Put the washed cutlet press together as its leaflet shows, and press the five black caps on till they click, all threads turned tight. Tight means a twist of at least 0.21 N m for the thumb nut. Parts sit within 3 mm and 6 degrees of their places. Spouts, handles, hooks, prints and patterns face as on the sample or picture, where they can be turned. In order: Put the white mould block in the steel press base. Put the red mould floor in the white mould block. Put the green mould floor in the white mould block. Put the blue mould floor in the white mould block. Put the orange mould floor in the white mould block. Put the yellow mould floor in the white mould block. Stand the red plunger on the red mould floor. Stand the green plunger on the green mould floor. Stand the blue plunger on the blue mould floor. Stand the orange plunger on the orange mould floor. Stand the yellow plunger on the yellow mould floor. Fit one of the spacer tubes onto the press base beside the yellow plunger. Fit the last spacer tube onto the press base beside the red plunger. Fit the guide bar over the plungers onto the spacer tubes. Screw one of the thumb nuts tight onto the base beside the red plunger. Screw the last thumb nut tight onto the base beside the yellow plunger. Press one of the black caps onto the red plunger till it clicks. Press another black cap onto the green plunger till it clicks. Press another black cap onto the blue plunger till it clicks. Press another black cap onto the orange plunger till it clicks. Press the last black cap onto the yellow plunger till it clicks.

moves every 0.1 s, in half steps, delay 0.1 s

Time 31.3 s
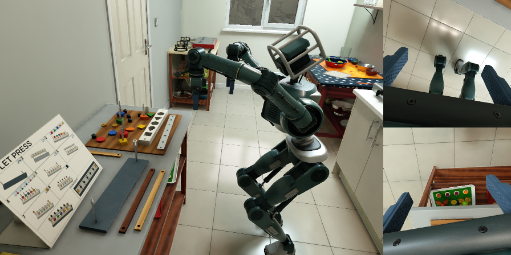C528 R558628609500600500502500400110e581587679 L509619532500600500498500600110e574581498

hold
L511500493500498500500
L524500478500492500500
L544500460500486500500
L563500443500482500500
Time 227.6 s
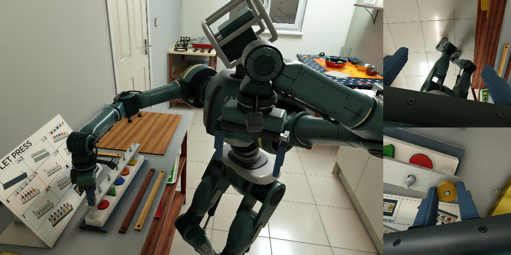C528 R424657418499600501510501401027e442604490 L533583366501600500410500544110e600562364

R500500500500610500500
R500500500500610500500e504514500
R500500500500610500500
R500500500500610500500
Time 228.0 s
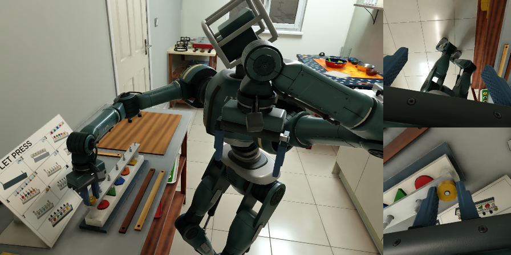C528 R424657418499600501434500425027e443606489 L533583366501600500410500544110e600562364

R500500502500608500500
R500500502498608500500
R500500502498610500500
R500500502500610500500
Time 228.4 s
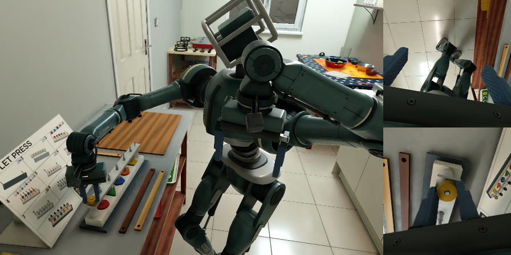C528 R424657418499600500400499497027e443607490 L533583366501600500410501544110e600562364

R500500502500610500500
R502500502500610500500
R502500502500610498500
R502500500500610498500
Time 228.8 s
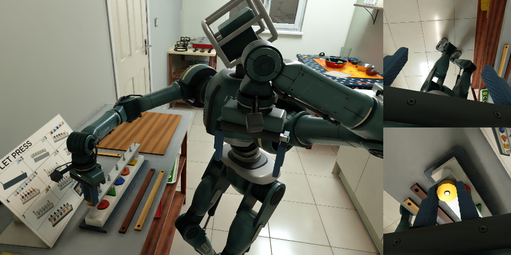C528 R424657418499600501430499571027e443608489 L533583366501600500410501544110e600562364

R502500500500610500500
R502500500498608500500
R502500500498608498500
R502500500498610498500e504516498
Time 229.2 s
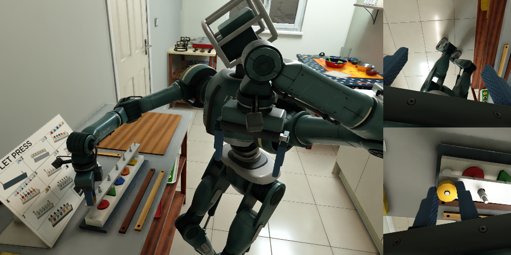C528 R424657418499600501504499600027e444610489 L533583366501600500410501544110e600562364

R502500500500610500500
R502500500500610500500
R502500500498610500500
R502500500498610500500
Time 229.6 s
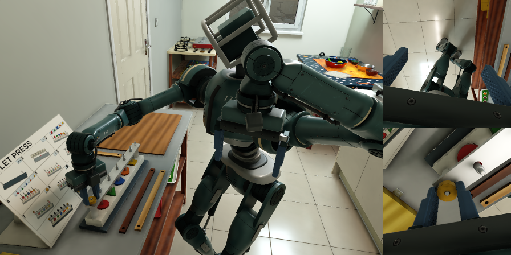C528 R424657418499600501576500564027e445612489 L533583366501600500410501544110e600562364

R502500498498602500510
R500500498498564500500
R500500500500518500500
R500500500500460500500
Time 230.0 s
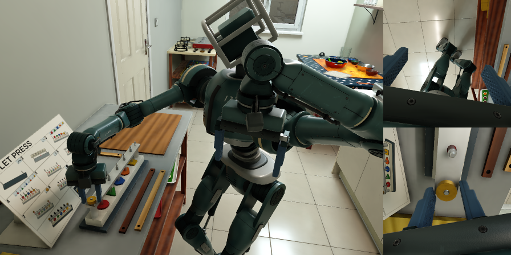C528 R424657418499600501599501511037e446614488 L533583366501600500410500544110e600562364

R500500500500414500500
R498500500500394500500
R498500500500390500500
R500500500500390500500
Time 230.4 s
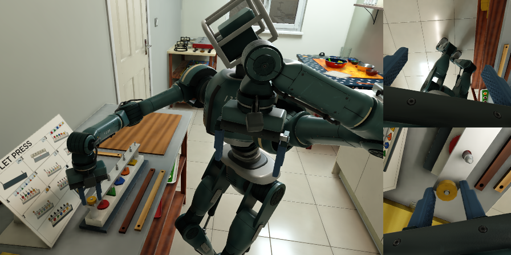C528 R424658418499600501574500567037e445611489 L533583366501600500410500544110e600562364

R500500500500390500500
R500500500500390500500
R500500500500390500500
R500500500500390502500
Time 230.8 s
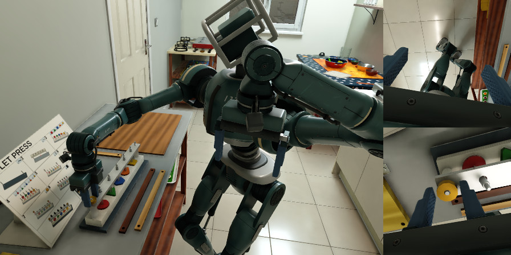C528 R424658418500600501501499600037e444609489 L533583366501600500410500544110e600562364

R500500500500392502500e498496502
R500500500500392500500
R500500500500390500500
R500500500500390500500
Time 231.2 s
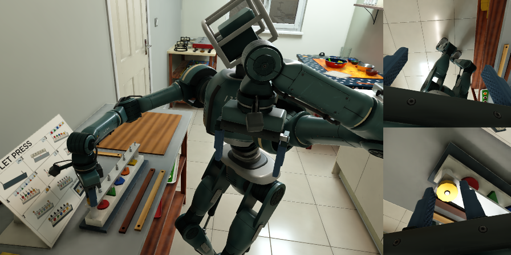C528 R424658418499600500428499569037e443608490 L533583366501600500410500544110e600562364

R500500500500390500500
R500498500500390500500
R500500502500390500500
R500500500500392500500
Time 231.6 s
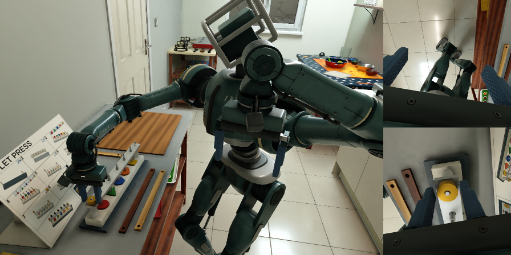C528 R424657418499600500400499493037e443606490 L533583366501600500410500544110e600562364

R500500500500392502500
R500500500500390502500
R500500500500390500500
R500500500502390500500
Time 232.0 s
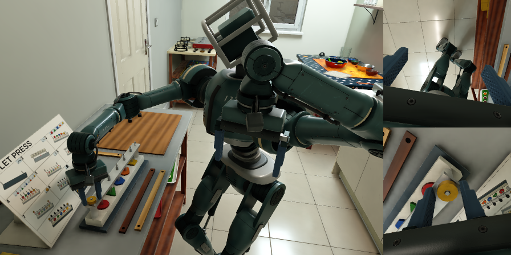C528 R424657418499600500437500422037e442604490 L533583366501600500410500544110e600562364

R500500500502390500500
R500500500500390500500
R500500500500392500500
R500500500500392500500
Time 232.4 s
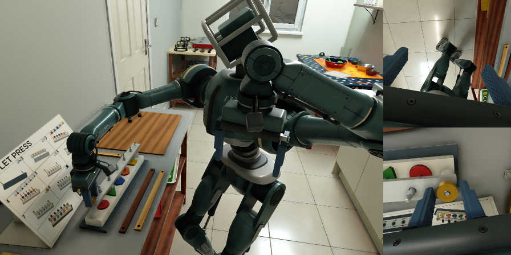C528 R424657418499600500514501401037e442603490 L533583366501600500410500544110e600562364

R500500500500390500500
R500500500500390500500
R500500500500398500487
R500500500500434500500
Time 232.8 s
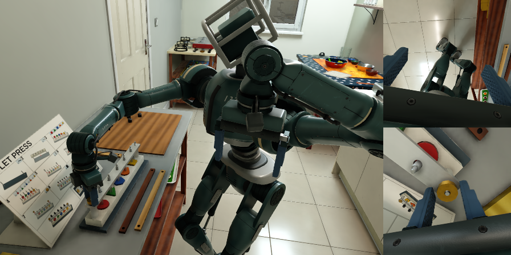C528 R424657418499600500582501442037e442602490 L533583366501600500410500544110e600562364

hold
R500500500500496500500
hold
R500500500500500500495
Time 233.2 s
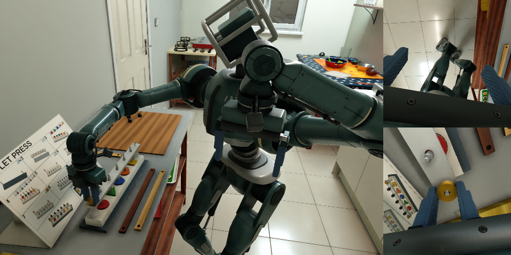C528 R424657418500600500591500460028e442602490 L533583366501600500410500544110e600562364

hold
hold
hold
R500500500500546500500e502510498
R500500500500592500500
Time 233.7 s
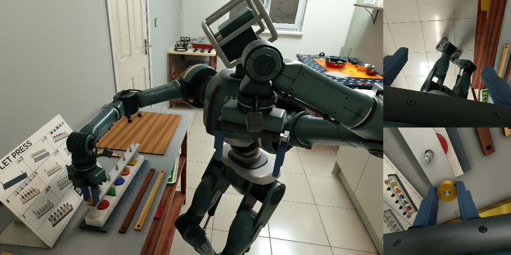C528 R424657418500600500590500456027e442603490 L533583366501600500410500544110e600562364

R500500500500608500500
R500500500500608500500
R500500500500610500500
R500500500500610500500
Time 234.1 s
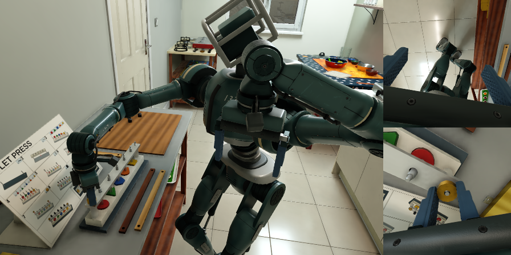C528 R424658418499600500531501405027e442604490 L533583366501600500410501544110e600562364

R500500500500610500500
R500500500500610500500
R500500500500610500500
R500500500500608500500
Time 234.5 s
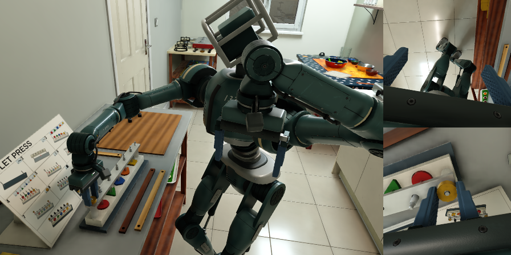C528 R424658418499600501451500413027e443605490 L533583366501600500410500544110e600562364

R500500500498610500500
R500500500498610500500
R500500500498610500500
R500500500498610500500
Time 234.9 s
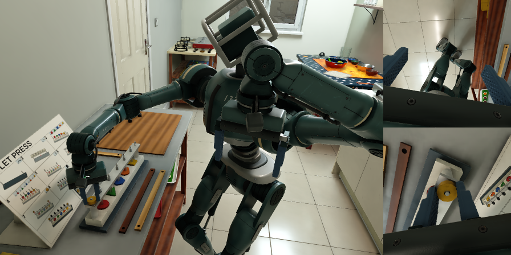C528 R424658418499600501403499477027e443606490 L533583366501600500410501544110e600562364

R500500500500610500500e504516500
R500500500500608500500
R500500500500608500500
R502500500500610500500
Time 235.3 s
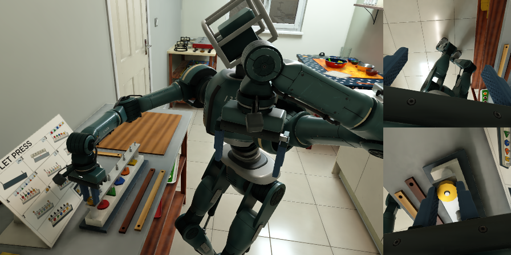C528 R424658418499600501417499555027e444608489 L533583366501600500410500544110e600562364

R502500500498610500500
R502500500498610500500
R502500500500610500500
R502500500500610498500
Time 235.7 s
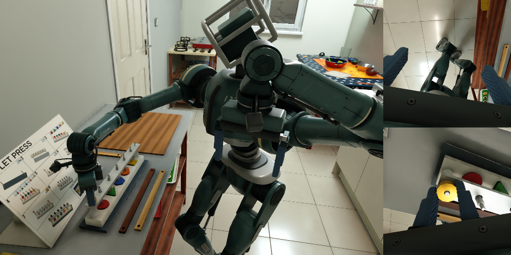C528 R424658418499600501484499599027e444610489 L533583366501600500410501544110e600562364

R502500500498608498500
R502500500498610498500
R502500500498610500500
R502500500500610500500
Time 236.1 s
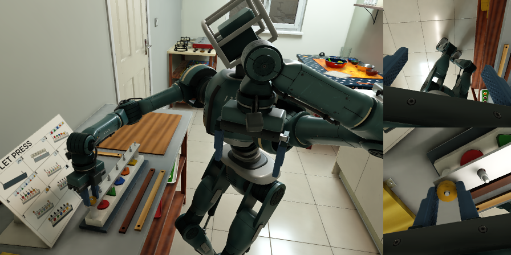C528 R424658418499600501562500579027e445612489 L533583366501600500410501544110e600562364

R502500500498610498500
R500500500498602500510
R500500500500564500500
R500500500500518500500
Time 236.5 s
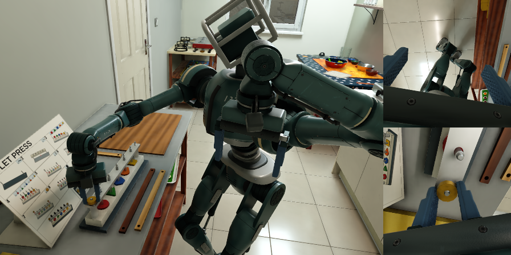C528 R424658418499600501599501515037e445613488 L533583366501600500410501544110e600562364

R500500500500460500500
R500500500500414500500e498498500
R500498500500394500500
R500500500500390500500
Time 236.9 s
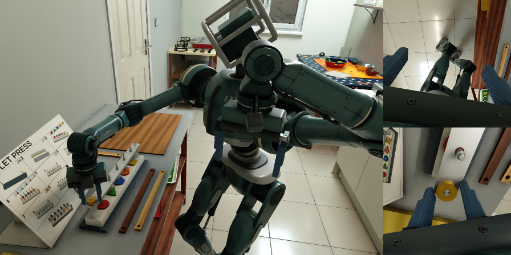C528 R424658418499600501586500551037e445613489 L533583366501600500410500544110e600562364

R498500500500390500500
R500500500500390500500
R500500500500390500500
R500500500500390500500
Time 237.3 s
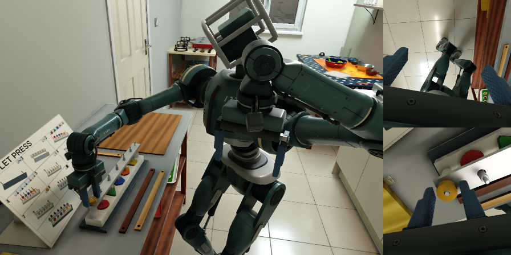C528 R424658418499600500521500598037e444610489 L533583366501600500410500544110e600562364

R500500500500392500500
R500500500500392500500
R500500500500390502500
R500500500500390502500
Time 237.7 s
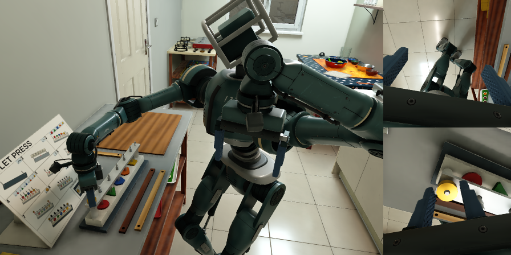C528 R424658418500600501443499582037e443608490 L533583366501600500410500544110e600562364

R500500500500390500500
R500498500500390500500
R500500500500390500500
R500500500500392500500
